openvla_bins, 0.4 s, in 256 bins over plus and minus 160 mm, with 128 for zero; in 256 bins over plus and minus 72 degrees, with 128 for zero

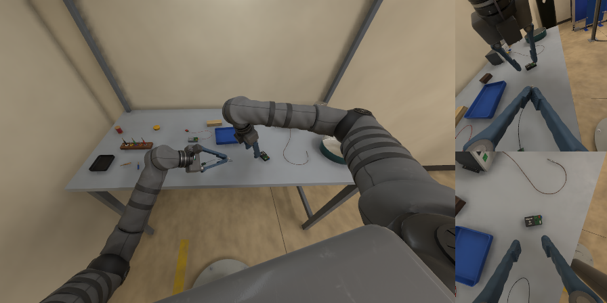R 113 -7 681, 33 49 81, 52 62 -59, 48. L -18 32 649, 83 3 56, 12 97 -22, 0. Camera 576, 0 -67 -74

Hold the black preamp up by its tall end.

149 120 145 128 182 178 99 130 122 128 138 120 129 0
